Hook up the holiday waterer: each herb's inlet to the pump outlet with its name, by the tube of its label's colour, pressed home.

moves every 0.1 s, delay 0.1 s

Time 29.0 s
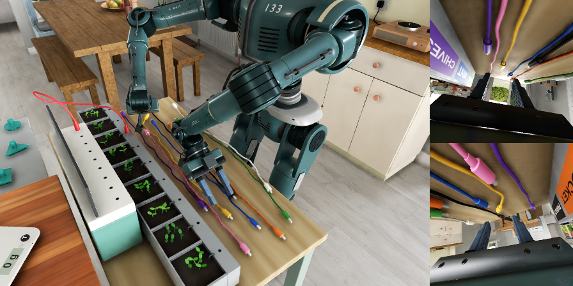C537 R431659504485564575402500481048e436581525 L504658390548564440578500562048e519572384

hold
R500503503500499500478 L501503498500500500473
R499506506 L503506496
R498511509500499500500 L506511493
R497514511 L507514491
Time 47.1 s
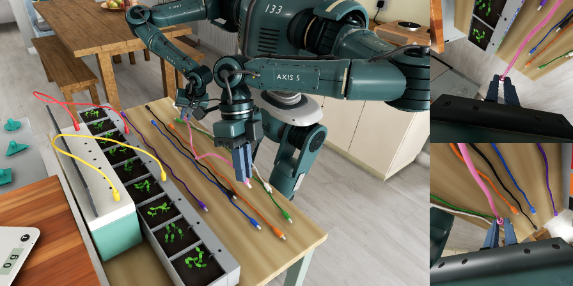C537 R472656486470591529405472488012e436578517 L513611363511592463559524578012e579555359

R505494467485510502500 L458469510507491514500
R504492464485510502500e502499489 L456473513507491514500
R503491463484509501500e502497490 L454476515506491514500
R501490462484509501500 L452481517506491514500
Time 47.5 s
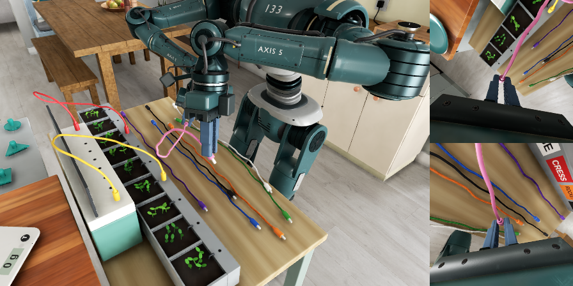C537 R474653471471595512405470510012e437578514 L494598368496596473542526587012e570551360

R499490463484510502500 L451485519507492514500e471493507
R497491465485510502500 L450489520507492514500e472494508
R495491467485510502500 L450492520507491514500
R493490469484510501500 L451499520507491514500
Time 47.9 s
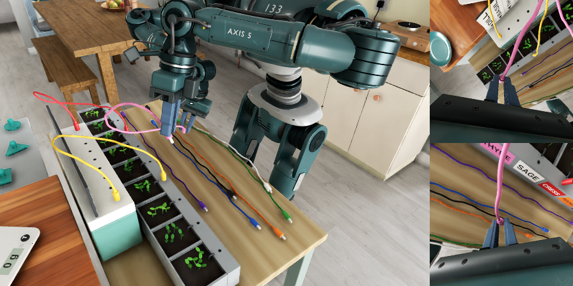C537 R473649456469595494409472530012e438578510 L472592376479596481525524594012e557548363

R491490471484509501500 L453505519506491514500
R489491473484509502500 L455515518506491514500
R488492474484510502500 L457524515507492514500
R486493473485510502500 L463532509507492515500
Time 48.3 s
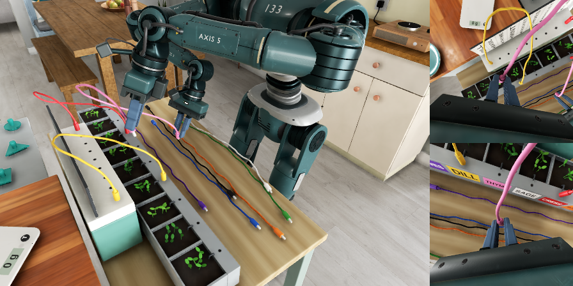C537 R469645443465591476415480549012e438579510 L452595384462592487507517598012e545551367

R483495473485510502500e501504499 L469537503507491515500e493523500
R479498472484510501500e501505501 L475539499507491514500
R474501473485509501500 L479538498506492513500
R472503475487508502500 L482537497505493512500
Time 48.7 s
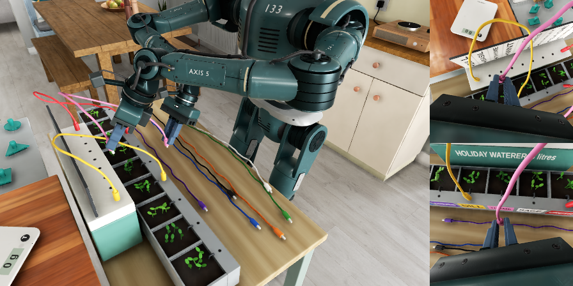C537 R461643431459583462425492565012e439582510 L439610385445583490491507599012e541561367

R474504479490506502500 L484533497504494510500
R481503485494504501500 L489523498503497506500
R488501491497502500500 L493514499501499502500
R495500495 L497506499
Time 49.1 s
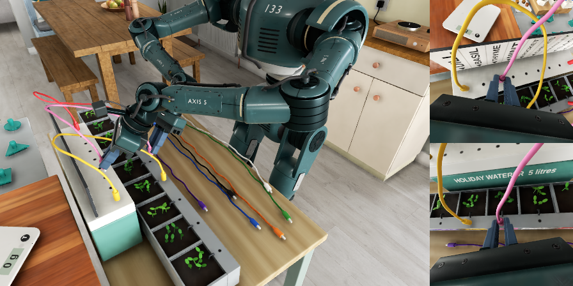C537 R451645423454577456430499572012e439586510 L432622384437577490484500599012e540571368

hold
hold
hold
L500500500
hold
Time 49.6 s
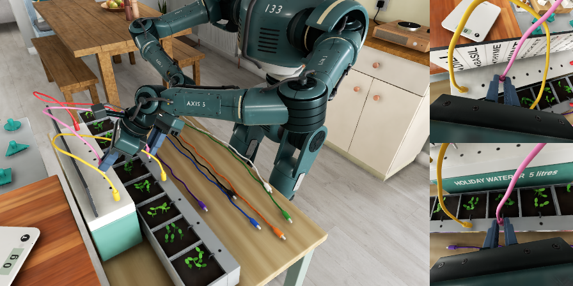C537 R451644422454577456430500572012e440586510 L432623384437577489484500599012e539572369

hold
hold
hold
hold
R500502500 L500502500
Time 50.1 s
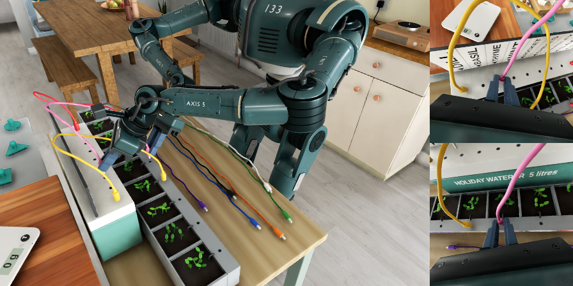C537 R451644422454577456430500572012e440586510 L432623384437577489484500599012e539572369

R500504500e500499499 L500503500
R500506500e501501498 L499506500
R500506499e501502499 L499507500
R501507500e501503499 L500508500
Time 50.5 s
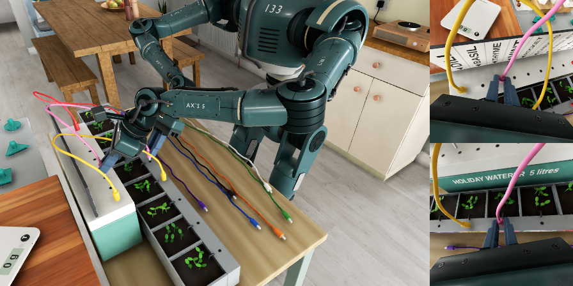C537 R451646422454577456430500572012e440586510 L432625384437577489484500599012e538572369

R501508500 L500507500
R500510501 L500509500
R500511501 L500511500
R501514501501500499500 L501514500
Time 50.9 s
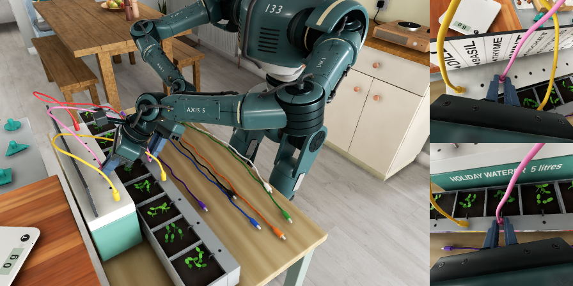C537 R451649422453576455430499572012e440587510 L432628384436576489484500599012e538574369

R501513501502500498500 L501514500501500498500e497503502
R501513501 L500514500e497501502
R502510501 L500512501
hold
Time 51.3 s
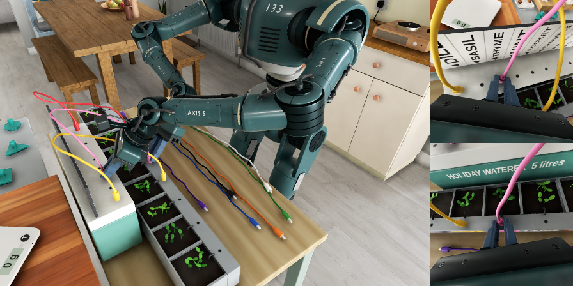C537 R451651422453576455430499572012e441589509 L432630384436576489484500599012e538575369

hold
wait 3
R501508501 L500509500500500498500
R501505501501500499510 L500506500500500499510
R500503501 L500503500
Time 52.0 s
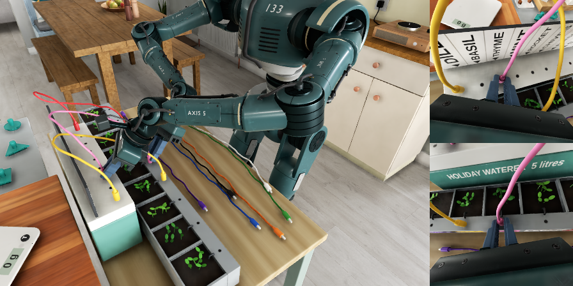C537 R451651422453576455430499572012e441589510 L432630384436576489483500599012e538575369

R500501500500500500500 L500500500500500500500
hold
R501499500 L500497500
R505495504 L502490500
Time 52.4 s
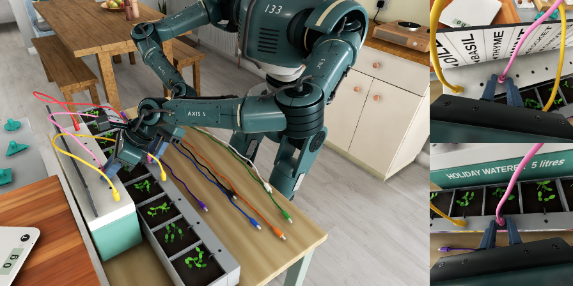C537 R451651422453576455430499572022e441589510 L432630384436576489483500599022e539575369

R510492509 L506480501
R521492517501499500500e498496503 L512469501500501499500
R531495525503498500500e499499503 L517461502499502497500
R535497532507496499500e499499503 L520455503496504494500
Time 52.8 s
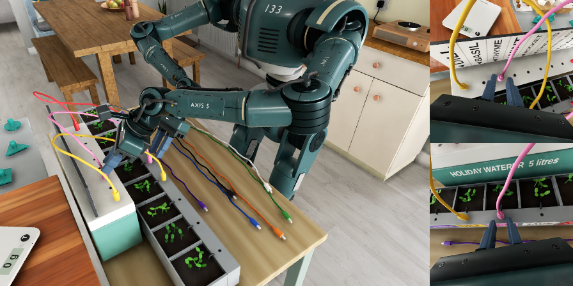C537 R456649426453576455430499571022e440588511 L434622384436576489484500599022e541571367

R533499535511494498500e499497502 L522453504494507490500
R526500535514493497500e497493503 L526453505493508488500
R518502534516492497500 L530456507492509487500
R511504533516491497500 L535464510492510486500
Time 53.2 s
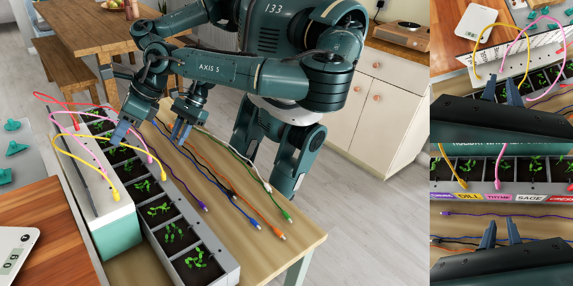C537 R469648441458583463424491565022e439587512 L444602386445583489493509599022e545558365

R506504533516490497500 L539473513492510485500
R503504534516490497500 L541486515492510485500e507479502
R502504534516491497500 L540496516492510485500
R500504533517491498500 L541504515492510485500
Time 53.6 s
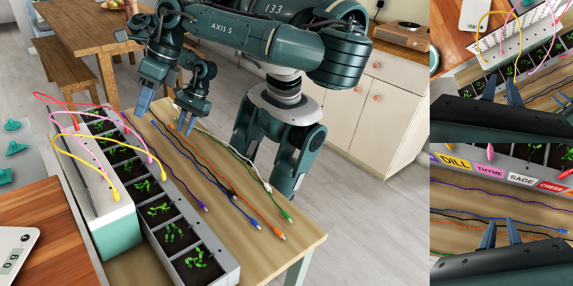C537 R473649455466592478415481549022e437583517 L461590392461591485511521597022e549548366

R498504533517491498500 L542509515492511485500
R497505532516491497500e497489510 L542513515492510485500
R496505533516491497500 L542516515492510485500
R495504532516490497500 L541521514492510485500
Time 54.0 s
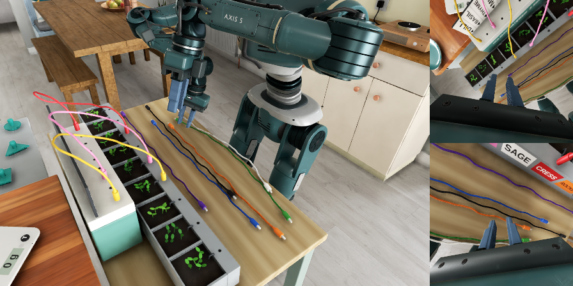C537 R472651470471596497409474532022e436579522 L479593399479595479531527591022e551545366

R494504532516491497500 L540527513492510485500e494500503
R493505532516491497500 L538531513492510485500
R492505532516491497500 L537532512492510485500
R492504531516491497500 L536534511492510485500
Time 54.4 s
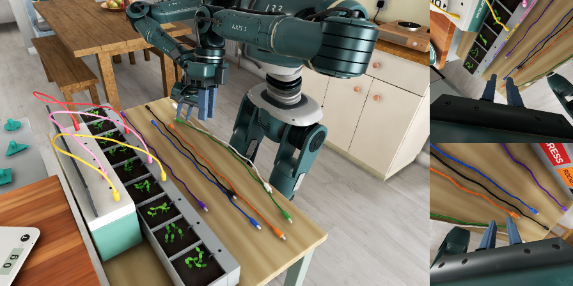C537 R469653484475595516405473512022e435576527 L496604405495595469551529581022e549545366

R493504531517491497526 L534536511492510486526
R493504531517490498500 L533537510492510486500e475512510
R493504530516490498500 L531537509492510485500e470504516
R493504530516491497500 L529537507493510485500e470508517
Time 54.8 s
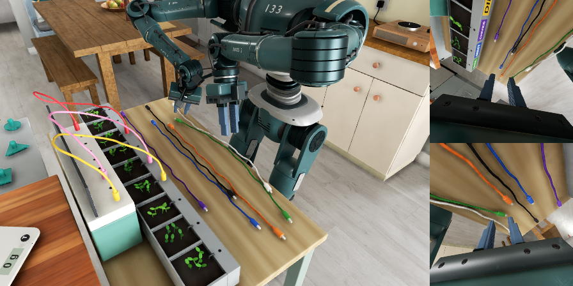C537 R466655497475590536403476491032e435575530 L511619409510590457568526569032e540550369

R492504530516491497500 L528536506493510486500e470518518
R492504528516491497500 L527537506492510486500e469529519
R493504527516491498500 L525537506492510486500e470535522
R494504527516490497500e500503496 L523536505492510486500e474536524
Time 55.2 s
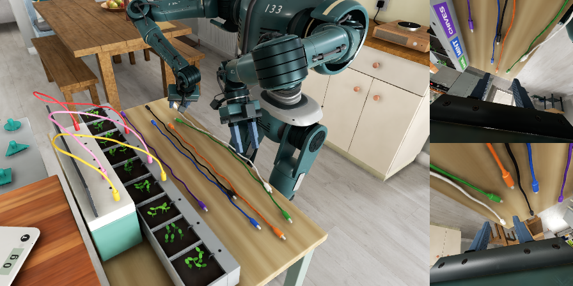C537 R463657510472580553405485473048e435576530 L523636412521580444582517554048e526558377

R494503527515490497500e500501495 L522535504493510486500
R494503525513492498500e501504497 L521533504494509488500
R494502521511494499500e501505500 L519529503495507491500
R496502516507496499500e500502502 L514522503497504494500
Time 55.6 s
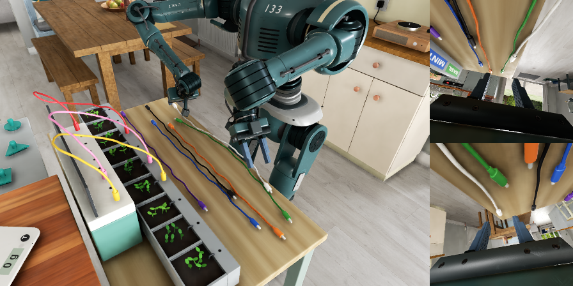C537 R460658522467568565409496458048e435577529 L533651414527568432591504540048e516574388

R497502511 L509515502499502497500
R499501505501500500500 L505508501
R500500501 L501502501500500500500
hold
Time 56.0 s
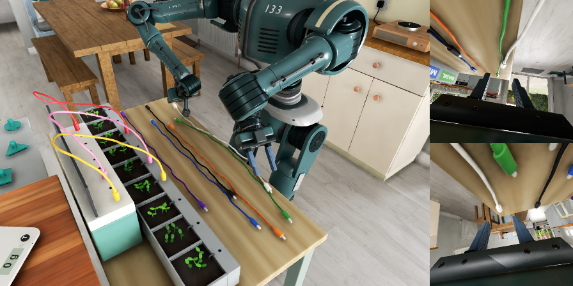C537 R458659527465564568411500454048e435577530 L537658415528564429593500536048e515581392

R500500500
L500500500
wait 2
R499503502500500500472 L501503497500500500470
R498506505 L502506495
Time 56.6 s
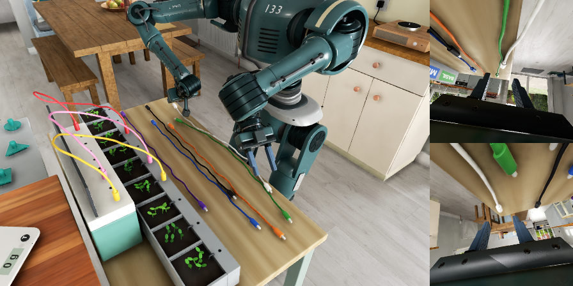C537 R458659527465564568411500454048e435577530 L537658415528564429593500536047e515581392

R496510509 L503511492500499500500
R495514511 L504514490
R496516509e502510511 L504515492
R497515505e504515511 L502515495
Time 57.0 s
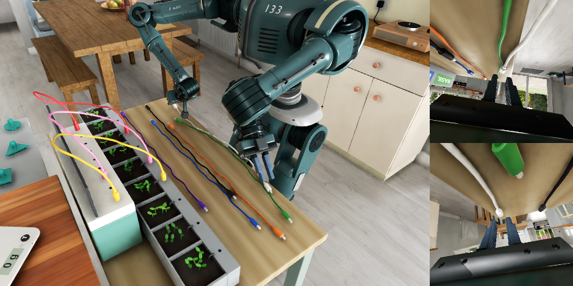C537 R457664531465564568411500455020e435579532 L539663411529564429593500537018e516583390

R499513503 L501513498
R500510501500500500480 L500510500500500500482
R500506499 L500506500
L501505500501500500500
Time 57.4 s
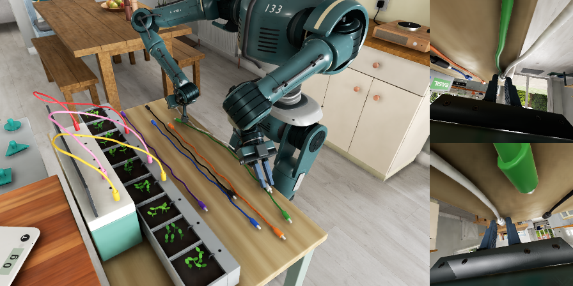C537 R456669532465564569411500455016e436584535 L539668411528564428593501537013e517586391

hold
hold
hold
hold
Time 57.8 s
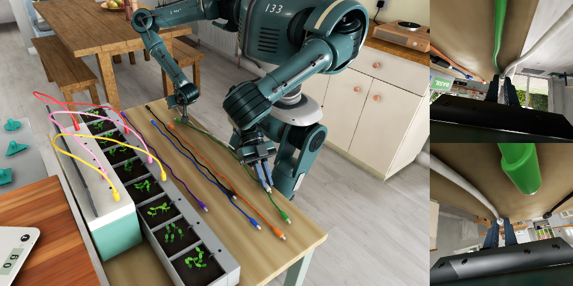C537 R456669532465563569411500455012e437584534 L539668411528563428593501537012e517586391

hold
hold
R499498499 L501501501
R498493499 L501496501
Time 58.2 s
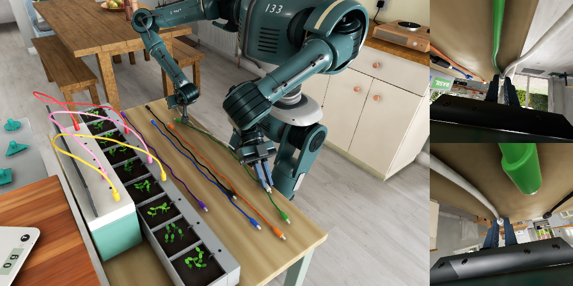C537 R456669532465563569411500455012e437584534 L539667411528563428593501537012e517586391

R497484499498501500500 L501490501502499501500
R494476497497502500500 L500484501502498502500
R487470493494503500500 L498485503503496505500
R480466489491504500500 L497488505505494508500
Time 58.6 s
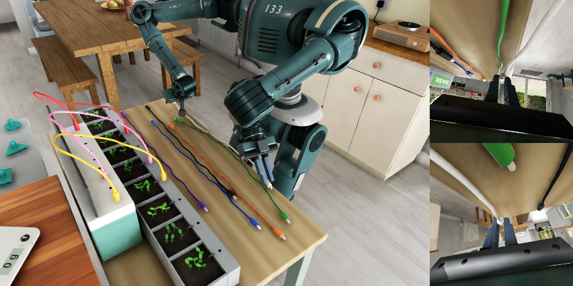C537 R454661531466566567410498456012e436579538 L539663411528566431592502539012e518583389

R475463486488506501500 L496490507507493511500
R473460484487507501500 L495491507508492512500
R472459482487507501500 L493493508507491512500
R472460481486507501500 L492496510507491512500
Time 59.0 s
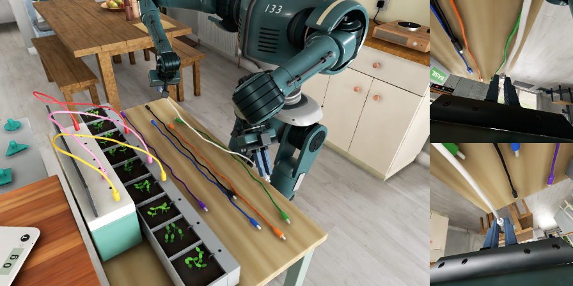C537 R443644524472578556407491466012e437565553 L537658414523577441586512550012e521577383

R472461479486507501500e511481522 L491497512508491512500
R472461477486507501500e509482514 L488497514508491512500e507494493
R474461474486507501500e506484508 L485497516508491512500e504495496
R475461472486507501500 L481497519508492513500
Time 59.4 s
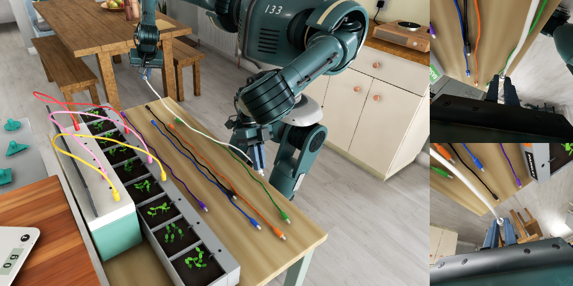C537 R431626514476588541404484479012e442556563 L532657419515587453575521563012e525575379

R477462469486507501500 L478497522508492513500
R480463466486507501500 L475495523508491513500
R483464463485507501500 L470494525508491513500
R486465460485507501500 L467493528508491512500
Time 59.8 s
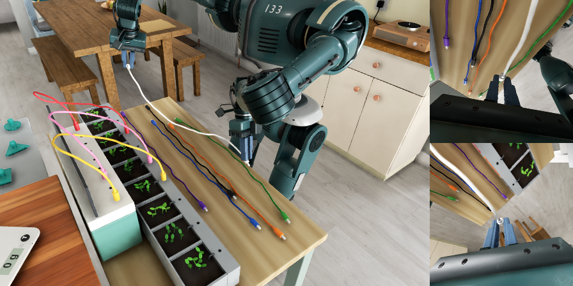C537 R422610500479595523402480493012e443551562 L522655429503594465562526574012e525575379

R488468457485507501500 L465492529508491512500
R490473455485507501500e496486479 L463491529508491513500e489500511
R491478453485507501500 L460491530509492514500e488499513
R491483452485507501500 L457490530509492513500
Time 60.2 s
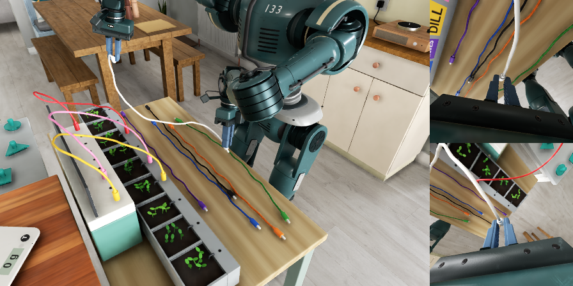C537 R417596481479598504403479508012e441545555 L506651442489596476545527585012e521576383

R491490451485507501500 L456490527508491513500
R491494452485506501500 L455490525508491513500
R492499453485506501500 L455491520508491513500
R492505455485507501500 L455491514508491513500
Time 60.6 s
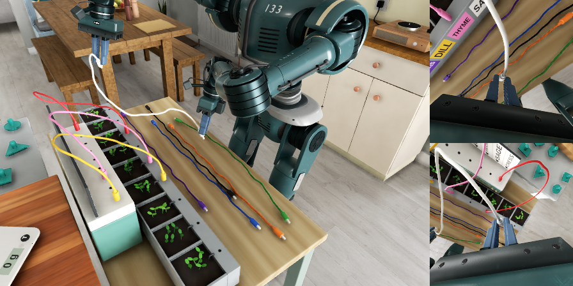C537 R414592460478596484404482522012e439543544 L487647453473595485529523593012e516577389

R491515457485507501500 L454491505508492513500
R490524459485507501500e495513484 L454492496508492513500e503500495
R489532465485507501500e495517488 L456494486508491513500e508501489
R489537471485507501500e495522493 L457494480508491513500e511504487
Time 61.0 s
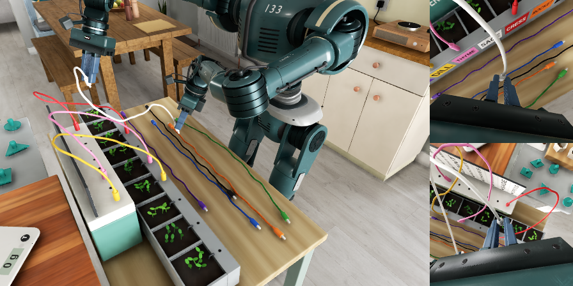C537 R410599441475591466408488536012e436547535 L467643454457590491512516598012e516578390

R489540477484507501500e496525497 L457498479508491513500e511507489
R489540481485507501500 L457501480508492513500e509509492
R489537484487506501500 L460503483507493512500
R491533486490504501500 L466504487505494509500
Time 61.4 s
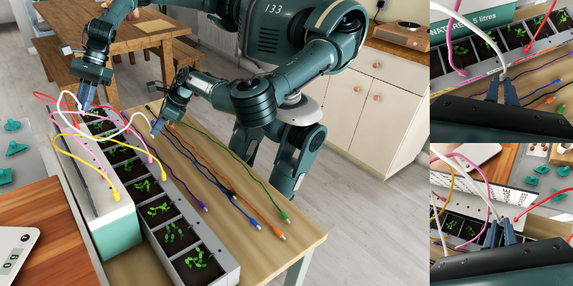C537 R405615431469581450412496548012e435557532 L448642445441581495497505600012e520581386

R494525490494502501500 L476503491503496505500
R496515494497501500500 L485502496502499503500
R499506497 L493500498
R500502500 L499500500500500500500
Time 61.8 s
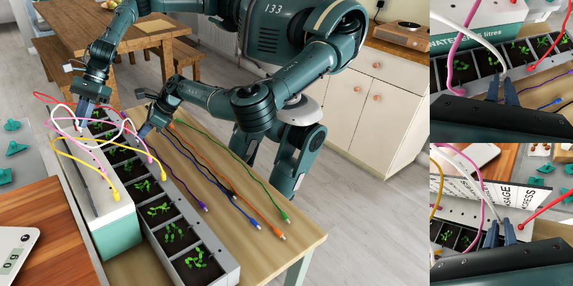C537 R402624427467577445414500551012e434565530 L439644441436576495493500600012e520585386

hold
L500500500
R500500500
hold
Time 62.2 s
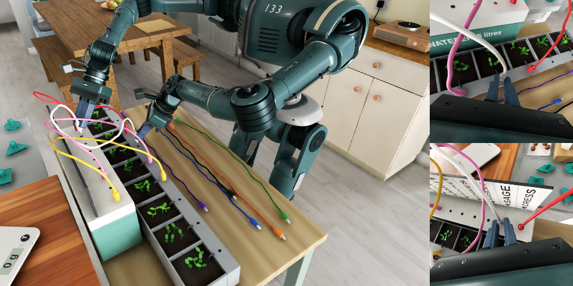C537 R403624427467577445414500551012e434565530 L438643441436577495492500600012e520585386

hold
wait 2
R500501500 L500502500
R499503500 L500504499
R499505500 L500506500
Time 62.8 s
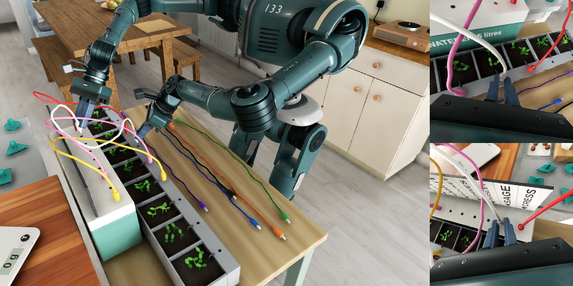C537 R403624427467577445414500551012e434565530 L438644441436577495492500600012e520585386

R500506499 L500507500
R500507500 L500508500
R500507500 L500508500
R500509501 L501509500e499502502
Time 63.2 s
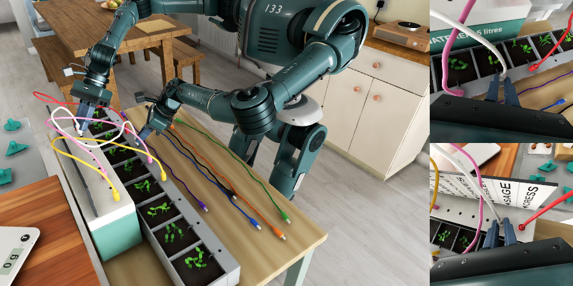C537 R402627427467577445414500551012e434566529 L438647441436577495492500600012e520587387

R500511500 L501511500
R500515500501500499500 L501513500500500499500
R500515500 L502513500500500497500
R500516500502500498500 L502513500
